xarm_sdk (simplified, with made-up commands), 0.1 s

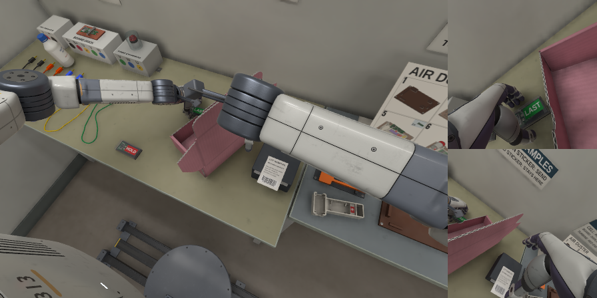R 506 -125 304, 0 0 -100, 100 0 0, 96, tips 15 -12 123, 21 106 124, 4 106 125, -13 107 122, -28 104 102. L 662 193 24, 0 0 -100, -100 -4 0, 64, tips 15 -6 125, 21 -87 125, 4 -85 125, -13 -85 122, -28 -78 109. Base. Camera 229 -204 734, 39 26 -88, 43 -90 -7
right.set_servo_cartesian([505.6, -125.3, 304.3, 180.0, 0.0, 90.0])
right.set_gripper_position(850)
right.move_thumb(14.9, -12.0, 123.1)
right.move_index(21.1, 105.6, 124.2)
right.move_middle(3.9, 106.3, 125.3)
right.move_ring(-12.5, 106.7, 121.6)
right.move_little(-28.1, 104.4, 102.2)
left.set_servo_cartesian([662.2, 193.2, 24.3, 179.9, -0.1, -87.7])
left.set_gripper_position(570)
left.move_thumb(15.3, -6.4, 124.6)
left.move_index(20.8, -86.9, 125.5)
left.move_middle(3.9, -84.7, 125.3)
left.move_ring(-12.5, -85.4, 121.6)
left.move_little(-27.7, -77.9, 109.0)
base.move(0.0, 0.0, 0.0)

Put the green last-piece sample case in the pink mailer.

right.set_servo_cartesian([505.4, -125.3, 304.2, 179.9, 0.0, 90.0])
left.set_servo_cartesian([662.2, 193.2, 15.3, 179.9, -0.1, -87.7])
left.set_gripper_position(502)
left.move_thumb(15.3, -10.4, 124.5)
left.move_index(20.8, -81.9, 125.5)
left.move_middle(3.9, -79.7, 125.3)
left.move_ring(-12.5, -80.4, 121.6)
left.move_little(-27.7, -71.9, 109.0)
base.move(0.0, -0.2, 0.0)
